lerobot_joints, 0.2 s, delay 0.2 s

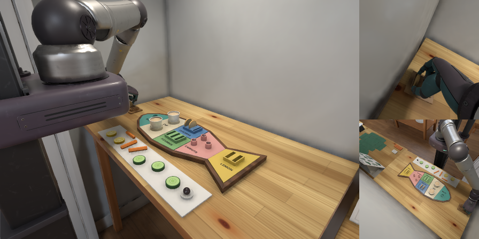R joints -37 81 39 73 65 -48 -43, 427 540 42, -1 27 -96, 100 3 0, 23, tips 15 19 124, 15 71 125, 6 43 72, -10 40 64, -21 39 57. Torso joints 873. Base. Camera -48 -497 413, 58 70 -40, 76 -65 -2
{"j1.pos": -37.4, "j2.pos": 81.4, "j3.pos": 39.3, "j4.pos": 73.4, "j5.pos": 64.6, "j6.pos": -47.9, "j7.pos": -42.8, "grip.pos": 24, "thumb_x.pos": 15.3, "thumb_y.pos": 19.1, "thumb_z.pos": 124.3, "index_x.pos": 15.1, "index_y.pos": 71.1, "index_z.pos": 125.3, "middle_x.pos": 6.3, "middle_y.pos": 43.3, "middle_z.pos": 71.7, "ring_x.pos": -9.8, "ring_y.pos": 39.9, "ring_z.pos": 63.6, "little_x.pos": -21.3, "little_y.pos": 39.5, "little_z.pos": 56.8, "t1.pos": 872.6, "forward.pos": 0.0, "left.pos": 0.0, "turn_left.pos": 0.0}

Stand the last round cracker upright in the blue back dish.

{"j1.pos": -36.9, "j2.pos": 79.5, "j3.pos": 39.9, "j4.pos": 74.8, "j5.pos": 65.9, "j6.pos": -48.4, "j7.pos": -43.7, "grip.pos": 7, "thumb_x.pos": 15.3, "thumb_y.pos": 27.6, "thumb_z.pos": 123.5, "index_x.pos": 15.5, "index_y.pos": 63.6, "index_z.pos": 124.3, "middle_x.pos": 6.3, "middle_y.pos": 43.4, "middle_z.pos": 67.3, "ring_x.pos": -9.8, "ring_y.pos": 39.8, "ring_z.pos": 59.6, "little_x.pos": -20.5, "little_y.pos": 40.0, "little_z.pos": 54.1, "t1.pos": 872.6, "forward.pos": 0.1, "left.pos": 0.0, "turn_left.pos": 0.0}
